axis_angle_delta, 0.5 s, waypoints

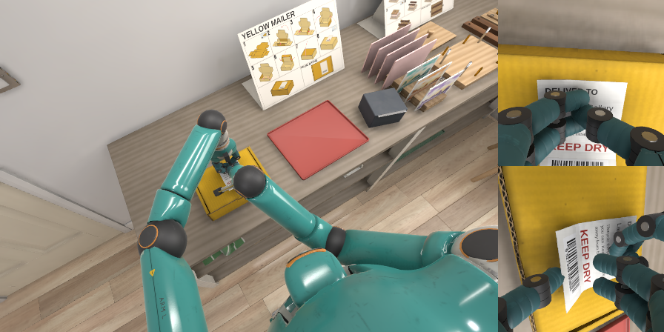R 494 7 906, 49 1 -87, 87 -3 48, 24, tips 0 -23 146, 12 18 146, -12 18 146. L 565 10 887, 0 0 -100, -1 -100 0, 0, tips 0 0 142, 12 -1 144, -12 -1 144. Base. Camera 158 70 1609, 45 -15 -88, -48 -87 -11

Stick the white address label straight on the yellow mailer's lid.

right position: -1.5 -0.1 0.5; rotation: 0.01 -1.00 0.01 5.5; gripper: 2.5; thumb: 0.0 0.0 -0.1; index: 0.0 -0.2 0.0; middle: 0.0 -0.1 0.0
left position: -0.1 -0.1 -0.6; rotation: -0.17 0.92 -0.35 0.4; thumb: 0.0 -1.9 -1.2; index: 0.0 1.6 -0.8; middle: 0.0 1.6 -0.9
base: 0.0 0.0 0.0
